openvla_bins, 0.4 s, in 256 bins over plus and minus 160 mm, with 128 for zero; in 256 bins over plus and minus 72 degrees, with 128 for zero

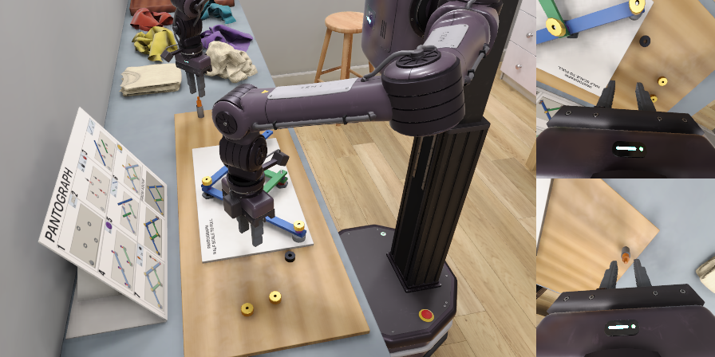R -221 -273 1383, 3 78 63, -77 -38 51, 29. L -36 110 896, 3 77 64, 60 49 -63, 37. Base. Camera 1541, -3 -77 -63

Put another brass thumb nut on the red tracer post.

128 128 128 128 128 128 67 154 164 94 127 107 111 85 128 128 128
